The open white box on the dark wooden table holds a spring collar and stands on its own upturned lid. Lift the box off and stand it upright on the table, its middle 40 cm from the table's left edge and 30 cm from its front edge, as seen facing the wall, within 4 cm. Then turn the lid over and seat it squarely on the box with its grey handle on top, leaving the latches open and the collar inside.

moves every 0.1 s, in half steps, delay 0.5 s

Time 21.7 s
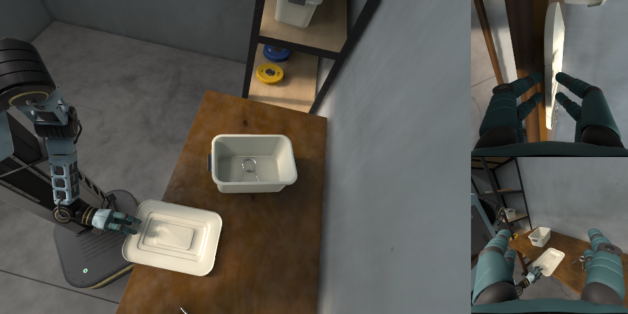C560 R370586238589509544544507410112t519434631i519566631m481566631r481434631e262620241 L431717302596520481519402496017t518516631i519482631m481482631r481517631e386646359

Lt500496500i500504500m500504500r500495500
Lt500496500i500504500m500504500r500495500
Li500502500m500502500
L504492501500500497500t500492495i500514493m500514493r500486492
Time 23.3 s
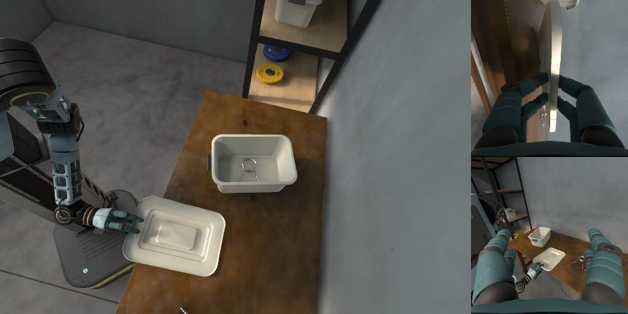C560 R370586238589509544544507410112t519434631i519566631m481566631r481434631e262620241 L437705301598505482505400499000t519505630i519493629m481493630r481505630e387645362

hold
L510476510493498495500
L522452518486496492500
L533426529465494490500
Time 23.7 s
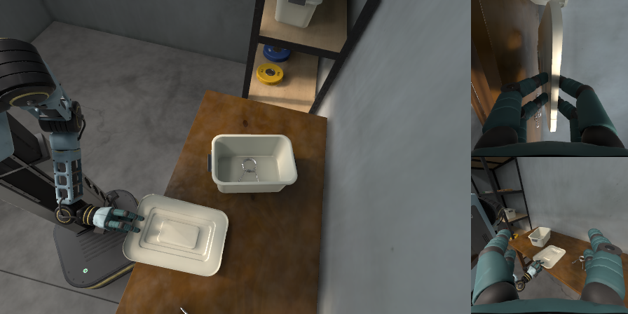C560 R370586238589509544544507410112t519434631i519566631m481566631r481434631e262620241 L438700301598500482500400500000t519505630i519493629m481493629r481505630e388645363

L538412537444494492500t500478486i500533476m500533476r500466473e508476550
L538410540429496493500
L535414540421500493500
L530426537419502493500
L529436535417504492500
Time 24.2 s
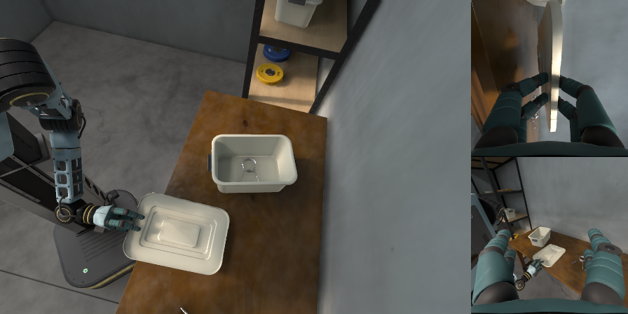C560 R370586238589509544544507410112t519434631i519566631m481566631r481434631e262620241 L440697302599498483498400503000t519505630i519493629m481493629r481505630e388644365

L524446535417506495500
L523454533417508495500
L520460534417510495500
L520466534417510495500
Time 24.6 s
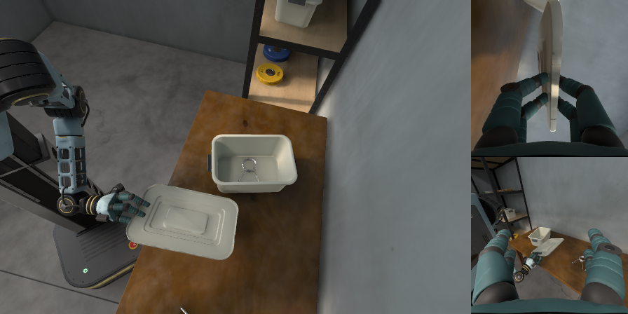C560 R370586238589509544544507410112t519434631i519566631m481566631r481434631e262620241 L446682308599489488494408539000t519505630i519493629m481493630r481505630e390640374

L520472534417512495500
L522478535419514496500
L522482535419514496500
L522486535419514496500
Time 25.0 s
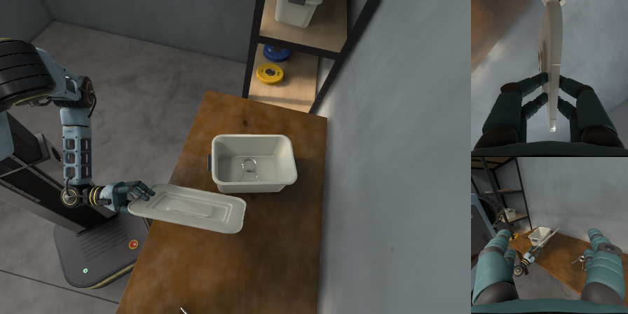C560 R370586238589509544544507410112t519434631i519566631m481566631r481434631e262620241 L450672314598482492494438578000t519505630i519493629m481493630r481505630e395637381

L522488538419516496500
L524492539419518496500
L527496541418518498500
L530500541418518498500
